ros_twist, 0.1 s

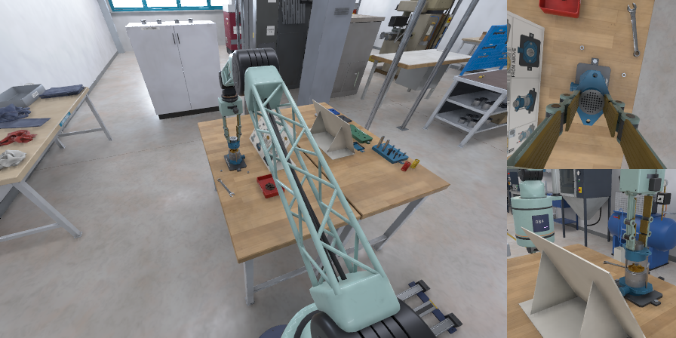R 1075 -48 200, -2 0 -100, 0 100 0, 48. Camera 60 182 858, 70 -25 -67, -34 -94 0

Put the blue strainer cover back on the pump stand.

twist: {linear: {x: 0.008, y: 0.001, z: -0.075}, angular: {x: 0.00, y: 0.00, z: 0.00}}
gripper: {position: 0.039}
